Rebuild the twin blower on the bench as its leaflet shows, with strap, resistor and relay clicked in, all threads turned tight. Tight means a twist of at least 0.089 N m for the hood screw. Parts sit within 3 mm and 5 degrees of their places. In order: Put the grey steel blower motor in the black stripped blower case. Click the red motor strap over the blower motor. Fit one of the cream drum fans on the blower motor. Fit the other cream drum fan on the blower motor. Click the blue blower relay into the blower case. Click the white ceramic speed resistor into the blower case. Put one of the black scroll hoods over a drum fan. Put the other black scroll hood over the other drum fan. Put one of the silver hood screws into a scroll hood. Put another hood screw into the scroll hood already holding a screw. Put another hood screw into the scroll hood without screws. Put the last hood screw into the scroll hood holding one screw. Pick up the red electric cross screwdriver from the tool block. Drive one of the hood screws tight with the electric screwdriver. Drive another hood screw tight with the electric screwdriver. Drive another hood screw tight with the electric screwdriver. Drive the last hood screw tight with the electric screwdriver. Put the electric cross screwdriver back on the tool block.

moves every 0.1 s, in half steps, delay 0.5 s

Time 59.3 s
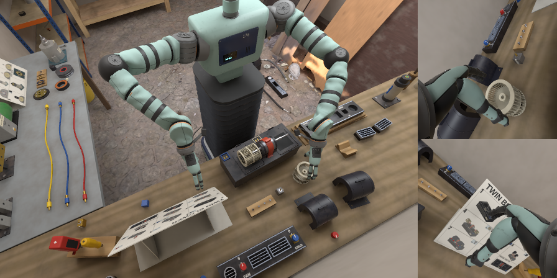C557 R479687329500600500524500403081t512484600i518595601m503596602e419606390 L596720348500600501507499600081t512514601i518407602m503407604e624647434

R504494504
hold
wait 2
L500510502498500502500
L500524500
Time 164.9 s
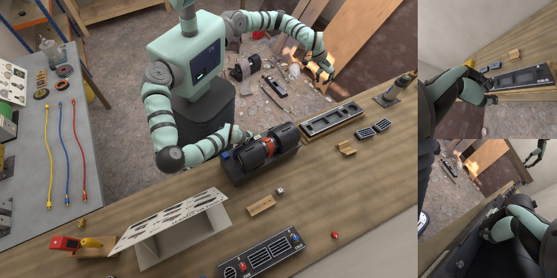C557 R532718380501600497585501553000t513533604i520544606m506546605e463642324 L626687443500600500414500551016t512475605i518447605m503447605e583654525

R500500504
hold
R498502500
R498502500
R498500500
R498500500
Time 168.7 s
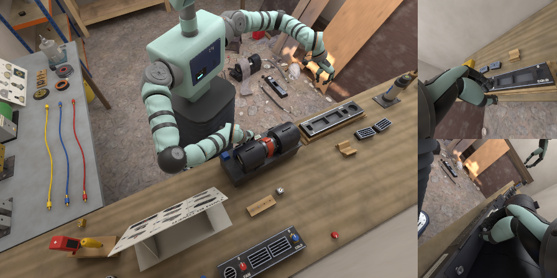C557 R532719381501600497585501553004t513531604i520547605m506548605e464644324 L626687443500600500414500551016t512475605i518447605m503447605e583654525

R498496498
Ri500495500m499495500
R498498498
Rm500499499
hold
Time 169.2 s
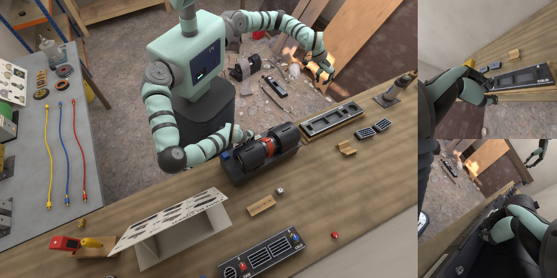C557 R533719381501600497585501553004t513531604i520547605m506547605e464644324 L626687443500600500414500551016t512475605i518447605m503447605e583654525

Ri499498499m500499499
hold
hold
Rm500499500
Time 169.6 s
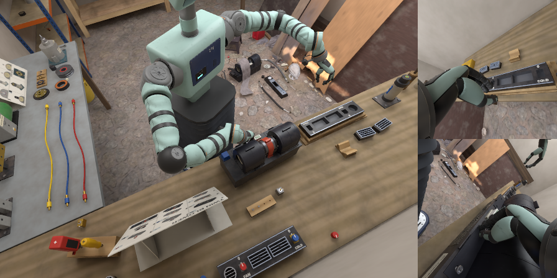C557 R533719380501600497585501553000t513533604i520543606m505543605e464643324 L626687443500600500414500551016t512475605i518447605m503447605e583654525

Ri500499500
hold
hold
hold
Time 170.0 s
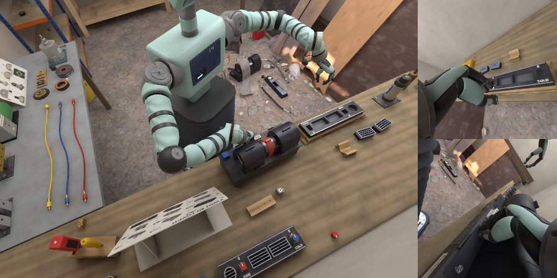C557 R533719380501600497585501553000t513533604i520542605m505542605e464643324 L626687443500600500414500551016t512475605i518447605m503447605e583654525

Rt500502500
hold
hold
hold
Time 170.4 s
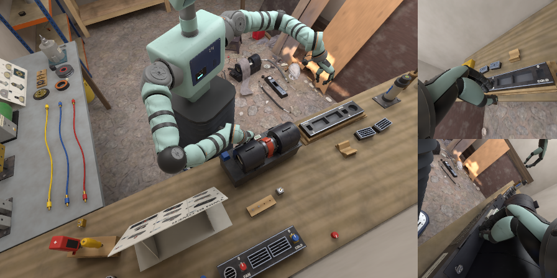C557 R533719380501600497585501553000t513533604i520542606m505542605e464643324 L626687443500600500414500551016t512475605i518447605m503447605e583654525

hold
Rt500501500
Rt500499500i500501500m500501500
Rt500498500m500502500
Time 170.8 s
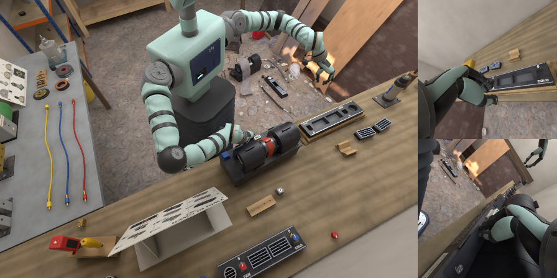C557 R533719380501600497585501553000t512533605i520542605m505542605e464643324 L626687443500600500414500551016t512475605i518447605m503447605e583654525

Rt500498500i500503501m500503500
Rt500497500i501505501m500503500
Rt500498500i501506501
Rt501500500i500503500
Rt500501500i500505500m500501500
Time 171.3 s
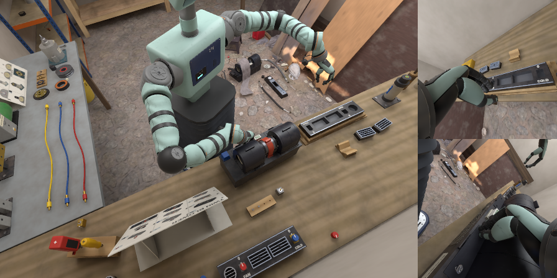C557 R533719380501600497585501553000t512533605i520541605m505543605e464643324 L626687443500600500414500551016t512475605i518447605m503447605e583654525

Rt500502500i501507501m500501500
Ri501507501
hold
Ri501505500
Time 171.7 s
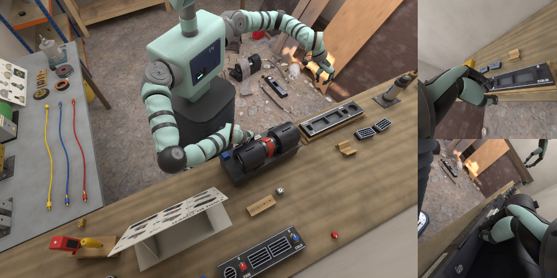C557 R533719380501600497585501553002t512530605i520543606m505546605e464643324 L626687443500600500414500551016t512475605i518447605m503447605e583654525

Ri501505500
Ri501505500
Ri501504500
Ri501504500
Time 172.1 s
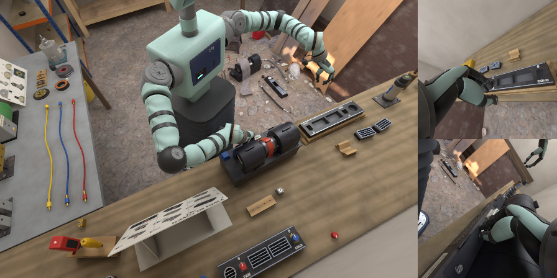C557 R533719380501600497585501553003t512531605i519545606m505547605e464643324 L626687443500600500414500551016t512475605i518447605m503447605e583654525

Ri501504500
Ri501504500
Ri501504500
Ri501504500
Ri500504500
Ri500504500
Ri501504500
Ri501504500
Ri501504500
Ri501504500
Ri501504500
Ri501504500
Ri501504500
Ri500504500
Ri500504500
Ri501504500
Ri501504500
Ri501504500
Ri501504500
Ri501504500
Ri501504500
Ri501504500
Ri501504500
Ri500504500
Ri500504500
Ri501504500
Ri501504500
Ri501504500
Ri501504500
Ri501504500
Ri501504500
Ri501504500
Ri500504500
Ri500504500
Ri501504500
Ri501504500
Ri501504500
Ri501504500
Ri501504500
Ri501504500
Ri501504500
Ri501504500
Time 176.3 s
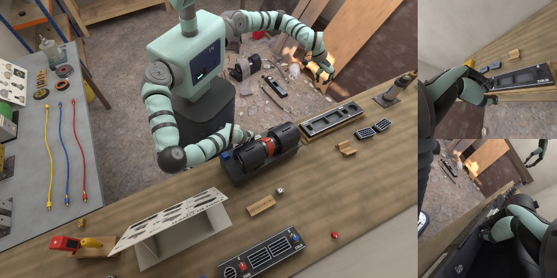C557 R533719380501600497585501553003t512531605i519546607m505547605e464643324 L626687443500600500414500551016t512475605i518447605m503447605e583654525

Ri500504500
Ri500504500
Ri501504500
R496498500i501504500
Ri501504500
R496498498i501504500
Ri501504500
Rt500500499i501505500
Ri501504500
Ri501505499
Ri501506499
Ri501507498
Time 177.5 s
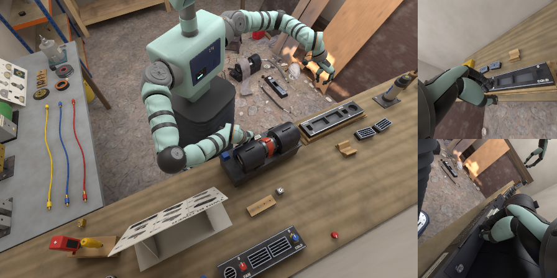C557 R532719380501600497585501553003t512531605i520546607m505547605e463643324 L626687443500600500414500551016t512475605i518447605m503447605e583654525

Ri500503498
Rt500498501m500502500
Ri499498500
Rt501500500i500503501m500501500
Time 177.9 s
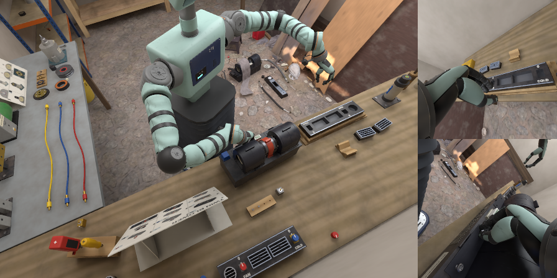C557 R532719380501600497585501553003t512531604i520547607m505547605e463643324 L626687443500600500414500551016t512475605i518447605m503447605e583654525

Rt501502499i500502501
Rt500500499i500497500
Rt500499500i500496500
hold
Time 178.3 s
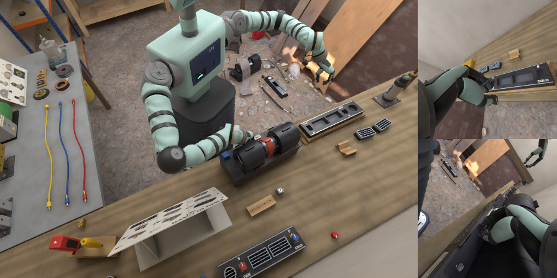C557 R532719380501600497585501553007t512530604i520551604m505548605e463643324 L626687443500600500414500551016t512475605i518447605m503447605e583654525

hold
R498490502
R498482502
R496480502498500498500
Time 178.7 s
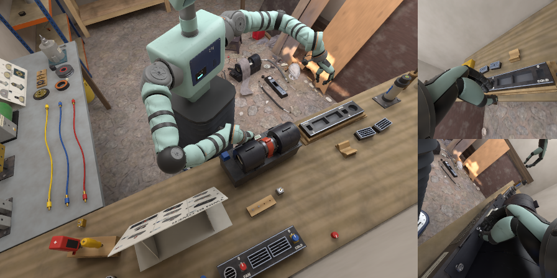C557 R532719380501600497585501553006t513531604i520551605m505548605e463643324 L626687443500600500414500551016t512475605i518447605m503447605e583654525

R494482502496500496500
R494488504492498492500
R492492506490496490500
R492496506488494490500
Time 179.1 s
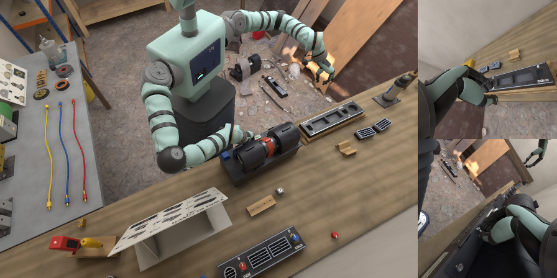C557 R532719380501600497585501553006t513530604i520549605m505548605e464643324 L626687443500600500414500551016t512475605i518447605m503447605e583654525

R492496508486496488500e496512502
R492496508486496488500e496514502
R492496506488496488500
R492496506488496490500
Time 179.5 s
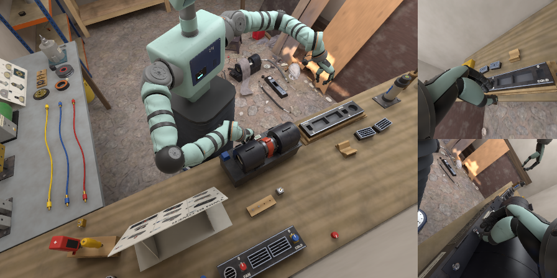C557 R532715381505600492584500554006t513530604i520549605m505548605e462643324 L626687443500600500414500551016t512475605i518447605m503447605e583654525

R490496506486496490500
R490496506486496488500
R492496506486496488500
R492496508488494488500
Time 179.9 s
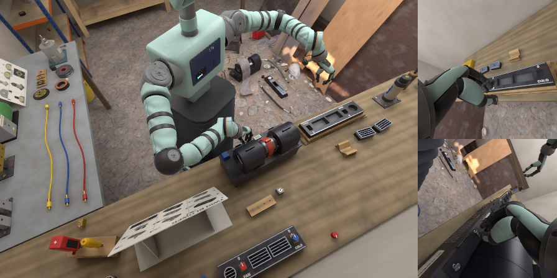C557 R531715382514597482582499557006t513530604i520549605m505548605e460647324 L626687443500600500414500551016t512475605i518447605m503447605e583654525

R492498506488496488500
R492498506486496490500
R492496506486496490500
R492496506486496488500
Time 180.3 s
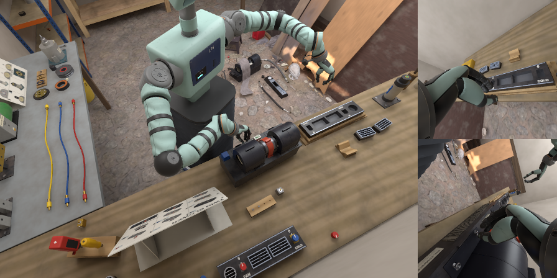C557 R530714383522594473580498560006t513530604i520549605m505548605e459651325 L626687443500600500414500551016t512475605i518447605m503447605e583654525

R490496506488496488500
R490498506488496490500
R492498506486496488500
R492498506486496488500
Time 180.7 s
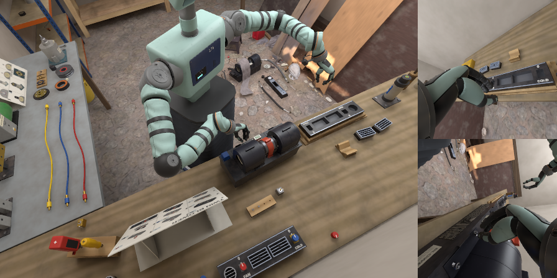C557 R529714384530589466578498562006t513530604i520549605m505548605e458654326 L626687443500600500414500551016t512475605i518447605m503447605e583654525

R492496506486496488500
R492496506488496490500
R492498506488496490500e500510506
R490498506486494488500
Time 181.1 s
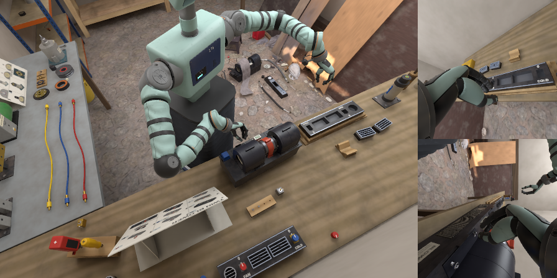C557 R528714385539582458576498565006t513530604i520549605m505548605e456660327 L626687443500600500414500551016t512475605i518447605m503447605e583654525

R492496506486496488500
R492498506488496488500
R492498506488496488500
R492498506488496490500
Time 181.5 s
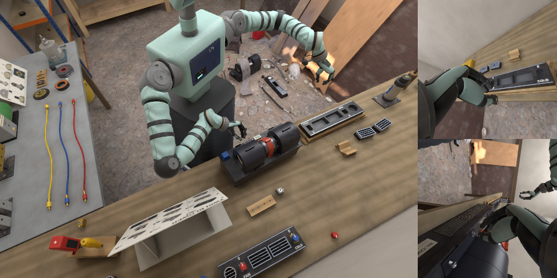C557 R527713386546575452574498567006t513530604i520549605m505548605e455663328 L626687443500600500414500551016t512475605i518447605m503447605e583654525

R492496504490496492500
R494496502494498494500
hold
hold
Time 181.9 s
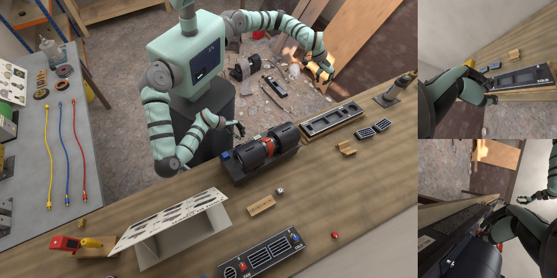C557 R526713387555564446571499570006t513530604i520549605m505548605e453667330 L626687443500600500414500551016t512475605i518447605m503447605e583654525

hold
Rt500496501i500506502m500498498
Rt500485502i499516503m499490488
Rt500473502i497525502m499486472
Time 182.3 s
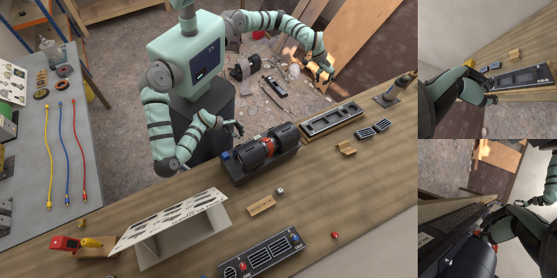C557 R525712388559558443569500572006t513530604i520549605m505548605e452668331 L626687443500600500414500551016t512475605i518447605m503447605e583654525

Rt500468499i496529499m499491467
Rt501477498i496523497m500498474
Rt500486497i495513497m501501486
Rt500491498i496507497
Rm501501496
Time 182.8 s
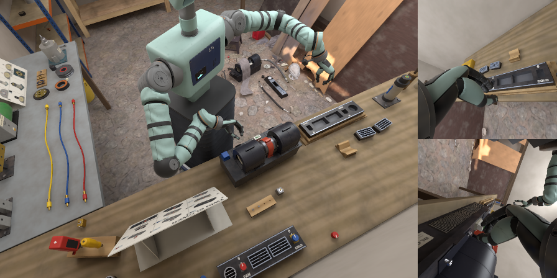C557 R525712388559558443570500572016t513522606i520559608m505541597e452668331 L626687443500600500414500551016t512475605i518447605m503447605e583654525

hold
hold
hold
Rt500505501i500495500
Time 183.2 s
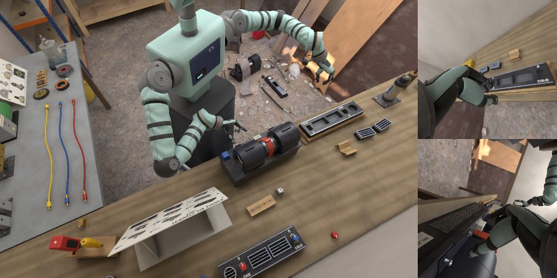C557 R525712388559558443570500572056t513493604i514586605m505536565e452668331 L626687443500600500414500551016t512475605i518447605m503447605e583654525

Rt500510501i500489500
Rt500513501i500490500
Rt500512500
Rt500511500i500493499
Rt500512500i500490500
Rt500511500i500489500
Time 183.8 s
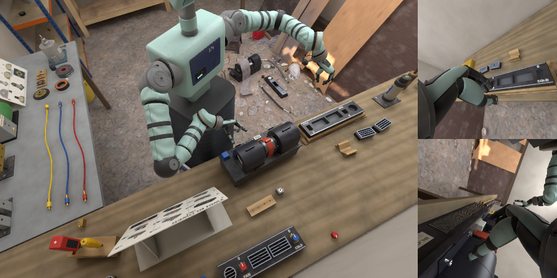C557 R525712388559558443570500572051t513495604i513579607m505537563e452668331 L626687443500600500414500551016t512475605i518447605m503447605e583654525

Rt500510500i500488500
Rt500509500i500488500
Rt500509500i500494500
Rt500501500
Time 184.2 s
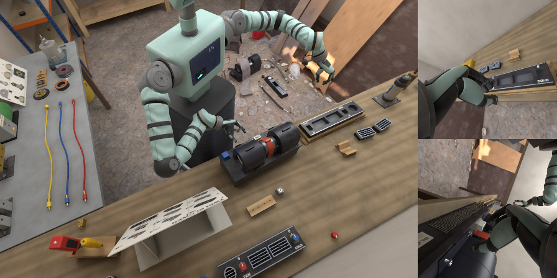C557 R525712388559558443570500572034t513507605i513570605m505537563e452668331 L626687443500600500414500551016t512475605i518447605m503447605e583654525

Rt500507498i501491497m500500499
Rt500502500i500498500m499500500
Rt500504499i500496499
Rt501512496i502489496m500500498
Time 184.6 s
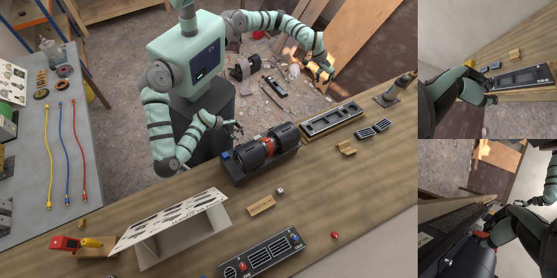C557 R525712388559558443570500572015t513519605i513556606m505537562e452668331 L626687443500600500414500551016t512475605i518447605m503447605e583654525

Rt500501500i500499500m501500500
Rt500508498i501494498m500500499
Rt499495502i498508502m500500501
Ri499507502
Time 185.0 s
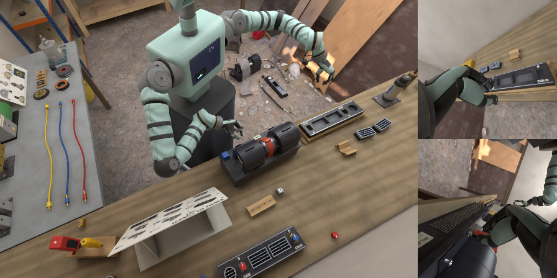C557 R525712388559558443570500572007t513524604i513551605m505537562e452668331 L626687443500600500414500551016t512475605i518447605m503447605e583654525

Ri499507502
hold
R502502498t500497500i500503500
R508508492500498502500
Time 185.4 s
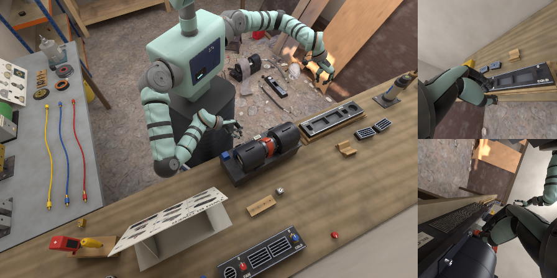C557 R525712388559558443570500572000t513531603i514546603m505537561e452668331 L626687443500600500414500551016t512475605i518447605m503447605e583654525

R510510488502494504500
R512512486
R512512486502496502500
R512510488502494502500e512480490
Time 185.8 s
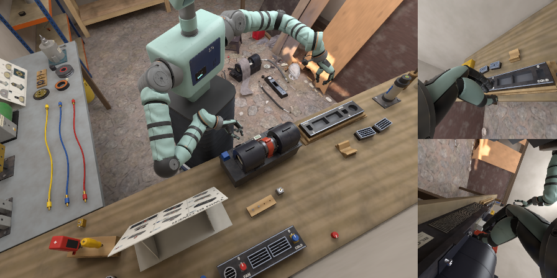C557 R525712388559558443570500572006t513526604i513553605m505537562e452668331 L626687443500600500414500551016t512475605i518447605m503447605e583654525

R508506490
hold
hold
hold
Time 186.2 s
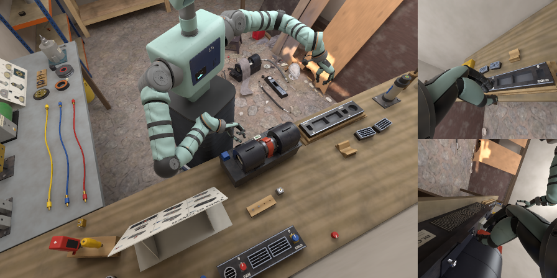C557 R528716385559560446567500574009t513524604i513555605m505537562e454665330 L626687443500600500414500551016t512475605i518447605m503447605e583654525

R498498500
hold
hold
R500502498
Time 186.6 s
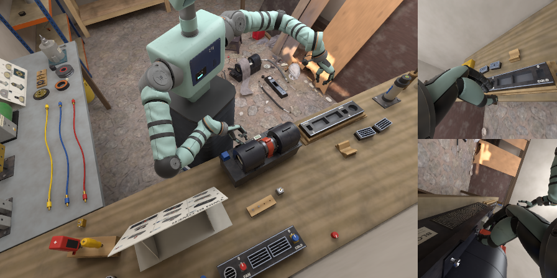C557 R530717384560560447566500575010t513524604i513555605m505537562e455663329 L626687443500600500414500551016t512475605i518447605m503447605e584654525

R502508498
R500510498
R500508498
R498506500
R498504500
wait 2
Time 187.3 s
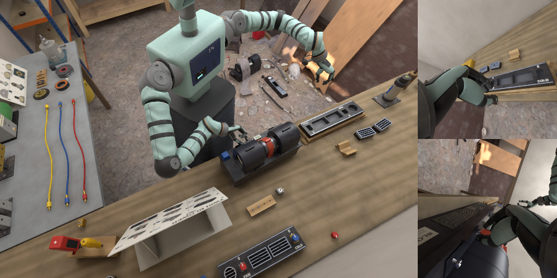C557 R530718383560560447566500575010t513524604i513555605m505537562e455664329 L626687443500600500414500551016t512475605i518447605m503447605e584654525

Rt501505499i500495499
Rt501510498i501490498m500500497
Rt502509498i501492498
Rt501505499
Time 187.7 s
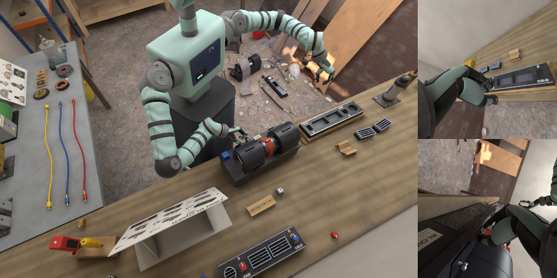C557 R531720383560560447566500575009t512524604i513555605m505537562e455664329 L626687443500600500414500551016t512475605i518447605m503447605e584654525

Rt501499501i500501500m500500497
Rt500495502i499504501
Rt500497501i499502501m500500499
Rt501500500i500499500
Rt501503499
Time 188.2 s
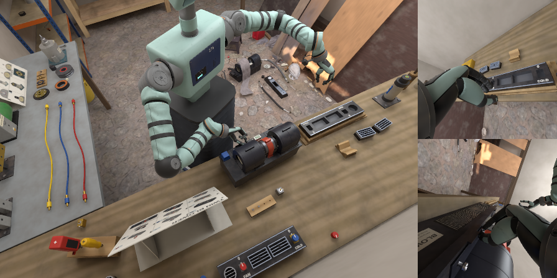C557 R531720383560560447566500575000t513530603i514549604m505537560e455664329 L626687443500600500414500551016t512475605i518447605m503447605e584654525

Ri500497499
hold
hold
Rt501501500i500499500
